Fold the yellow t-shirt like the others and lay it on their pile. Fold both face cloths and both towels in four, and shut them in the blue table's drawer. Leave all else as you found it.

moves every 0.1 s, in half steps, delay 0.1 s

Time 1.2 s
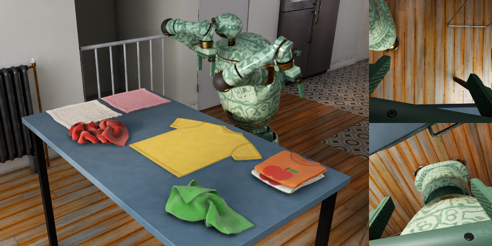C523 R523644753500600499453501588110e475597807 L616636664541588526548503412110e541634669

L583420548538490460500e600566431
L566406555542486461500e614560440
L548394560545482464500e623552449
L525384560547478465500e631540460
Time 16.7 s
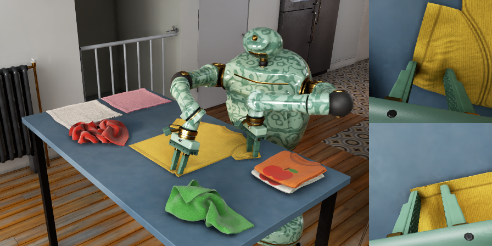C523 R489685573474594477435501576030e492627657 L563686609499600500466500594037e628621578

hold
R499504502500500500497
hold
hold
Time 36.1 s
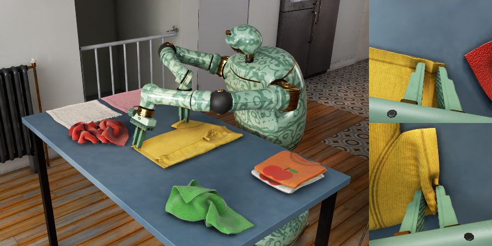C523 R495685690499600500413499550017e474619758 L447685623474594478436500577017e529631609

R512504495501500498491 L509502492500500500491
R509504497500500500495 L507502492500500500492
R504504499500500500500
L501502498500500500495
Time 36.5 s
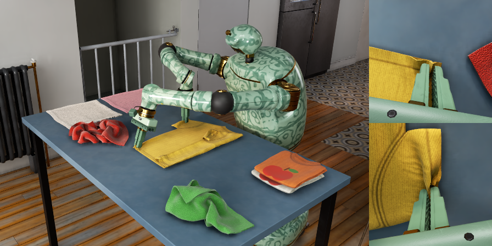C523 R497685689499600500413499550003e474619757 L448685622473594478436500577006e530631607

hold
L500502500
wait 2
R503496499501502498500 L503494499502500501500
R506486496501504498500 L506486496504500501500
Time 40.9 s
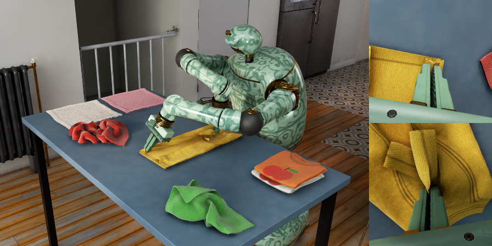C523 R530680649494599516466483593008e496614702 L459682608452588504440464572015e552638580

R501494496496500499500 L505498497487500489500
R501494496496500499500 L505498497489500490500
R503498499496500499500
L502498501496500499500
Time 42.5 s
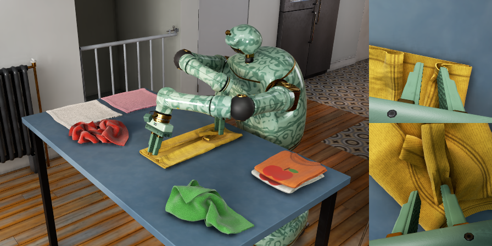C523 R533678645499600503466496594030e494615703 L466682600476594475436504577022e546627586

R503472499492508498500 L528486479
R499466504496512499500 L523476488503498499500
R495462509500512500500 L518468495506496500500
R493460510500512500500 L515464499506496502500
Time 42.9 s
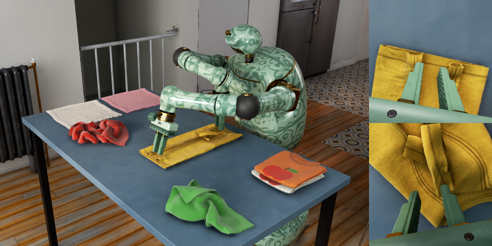C523 R533672645500600500472500596030e493613705 L470679597478594476435504576022e549626584

R493462510500510500500 L513464500506498502500
R495470509500508500500 L510470503504498501500
R496478507 L508478502
R499488504500502500500 L504488501
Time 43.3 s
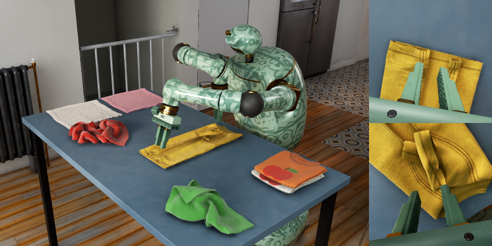C523 R531664647500600500479500598030e493608709 L473672597477595479433500574022e553622582

hold
hold
hold
R493492508500516500515 L506488500503496499523
R486484517500532500500 L511478497503494499500
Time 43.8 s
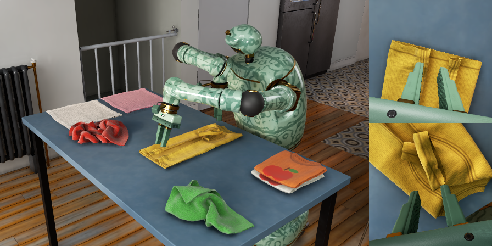C523 R530663648500600500483500599038e493608710 L473671597478595479432500574023e553621582

R481478525500550500500e481500525 L518468497503490497500
R475474532500564500500 L523462499506486496500
R472474535500570500500 L527460502506486496500
R473474538500570500500 L528462505506486496500
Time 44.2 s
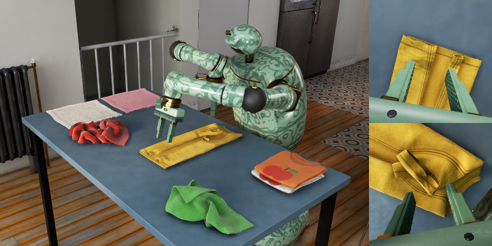C523 R525658654500600500527500596045e488607717 L477663596482596481426499567045e555617582

R475476538502570501500 L529466507504484495500
R474480536502570501500 L530470510504484495500
R474484536501570503500 L530476512506486494500
R476488536499572502500 L529480514508486494500
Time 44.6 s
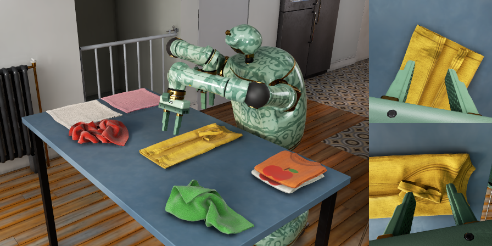C523 R519654662500600500572500570045e485605725 L484657598487598483419500559045e557613582

R478490537500572500500 L529484516508486496500
R478492537500570500500 L529484520508484496500
R476492536502570501500 L532484525508484494500
R478492537502570501500 L532486525508484494500
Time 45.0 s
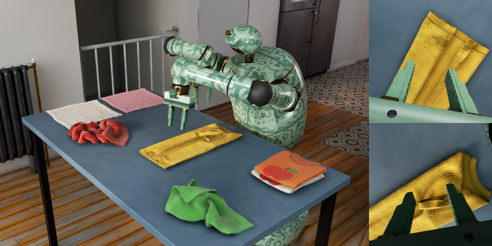C523 R514653670500600500597500524045e481606734 L490654602492599487413499549045e559611581

R478494535500572500500e484514537 L533488528508486496500
R480496536500572500500 L534490530508486496500
R481496534500570500500 L534492530508486494500
R483496532502570501500 L534492532508484494500
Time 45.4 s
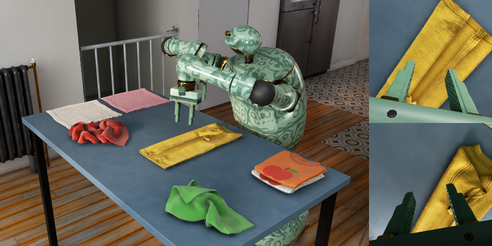C523 R509652677501600500596499471045e478609742 L497652609496600492408499539045e562611580

R488498532502570501500 L533496534509484497500
R488500532503570499500 L533500536509482497500
R491502533503570497500 L533502540509482497500
R495502534504570495500 L531504546509482497500
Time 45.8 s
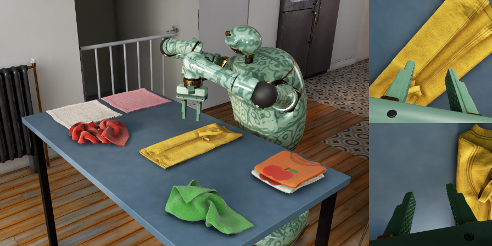C523 R506652684502600500568499427045e476612748 L504652616499600498404499527045e563613578

R498504533504570495500 L533504548509482499500
R501506530504570495500 L532506550509482499500
R504506527504572495500 L532506552509482497500
R506506521504572495500e491534516 L532508552509482497500
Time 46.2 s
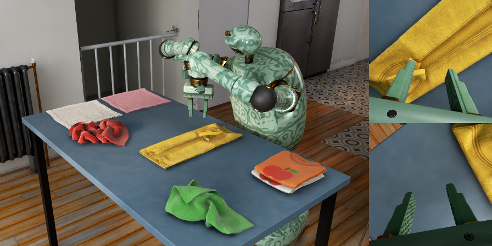C523 R506653690507600500522499402045e474616754 L510653627500600505401499513045e562617578

R510508516502570494500e492534512 L535508555509482499500
R513508511499570496500e493534508 L540508559509482499500
R518510510499570496500e493534508 L545510563509482499500
R518512508498570493500 L548512566511482499500
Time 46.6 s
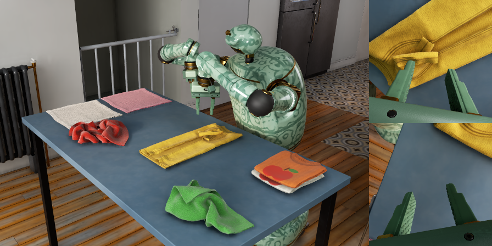C523 R508655693510599496476499403045e473622756 L517655638500600510400500501045e560620578

R521514507496570492500 L551514569510482501500
R521516507496568492500 L549516568508482501500
R517512506497556495500 L540512557506486500500
R511508506499540496500 L529508541506490500500
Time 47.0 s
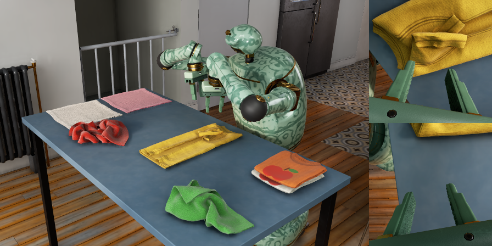C523 R512658694511599488429499430045e472632758 L528658653497599516401499487045e554627580

R508504502501522498500 L516504522504496499500
L506502508
R502500501
hold
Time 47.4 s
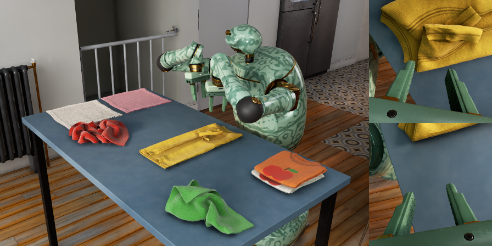C523 R513659695511599487422500437045e472633758 L530659656497598517401500485045e552628581

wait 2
B500500505
B499499518
B497497536
B496495551
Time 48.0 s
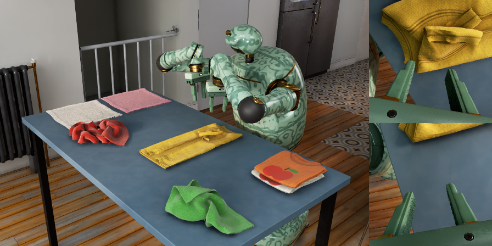C523 R514659692511599487424500434045e470633752 L532659654497598517402500481045e559628579

B496495560
B496495562
B496496556
B496496544
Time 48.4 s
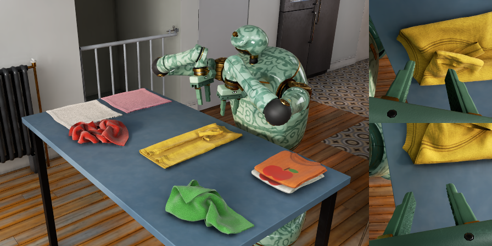C523 R520659678513599489437500422045e466633729 L545659644494598516407500464045e585628575

B498498527
hold
hold
hold
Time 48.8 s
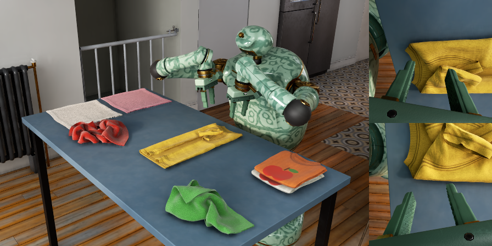C523 R523659673514599490443500418045e466633723 L550659641492598516409500458045e592628575

hold
hold
hold
R504508501500500500495 L503510505500500500495
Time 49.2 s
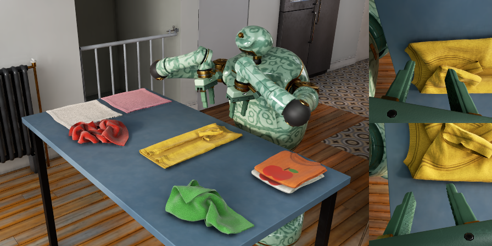C523 R523659674514599490442500418045e466633723 L550659641492598516409500458045e591628575

R508520501 L503520509500498500500
R515534499500502500500 L504534514
R518542497500504500500 L505542516500496500500
R518544497 L505548518500496500500
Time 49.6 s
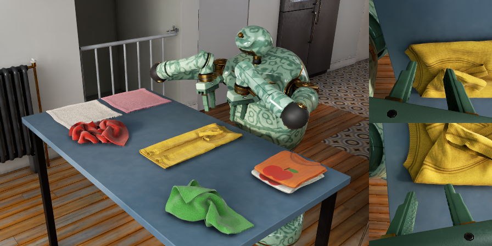C523 R525664673514599490442500419040e466636722 L550665643492598516410500457040e590631575

R517546499500502500500 L505548518500496500500
R516546501498504499500 L505548516500496500500
R515548500 L504548514500496500500
R508548501500504500500 L503550509500496500500
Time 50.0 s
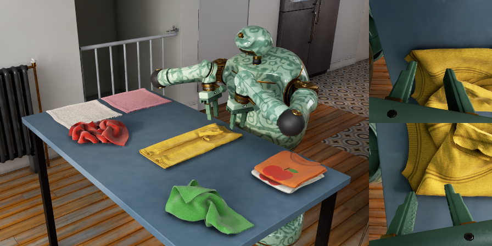C523 R528676673514598489439500420040e466645720 L551677647492599515411500454040e588639576

R504548501 L503548505
R502540501 L502538501
R500528500 L500528500
R500514500 L500514500
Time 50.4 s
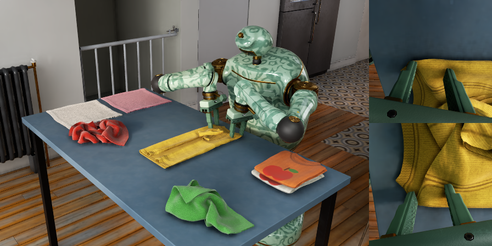C523 R529685673514599489438500421040e467650722 L551685647492599515412500453040e588645576

hold
hold
L502502501
R500506500500500500490 L500502500500500500490
R497506497 L496502499
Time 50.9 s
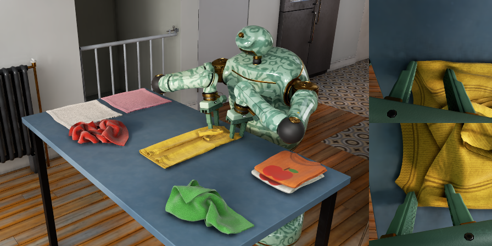C523 R529685673514598489438500421040e467650722 L551686647491599515412499453039e588645576

R496506494 L493502496
R496506494500500500497
R497506497500500500490
L498502499
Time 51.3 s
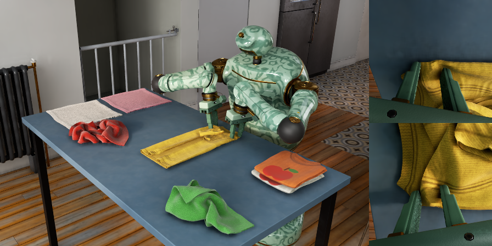C523 R528685672514599489438500421028e467650722 L550686647492599515412499453030e588645576

R500506500500500500509
hold
hold
hold
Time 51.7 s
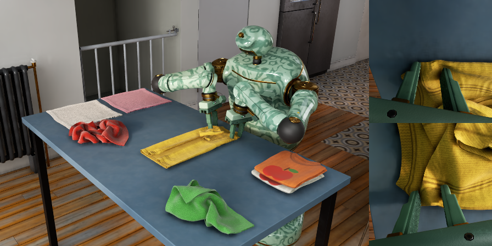C523 R528685672514598489438500421030e467650722 L550686647492599515412499453030e588645576

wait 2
R497506497500500500490 L495502496500500500490
R496506494 L491502495
R496506494
hold
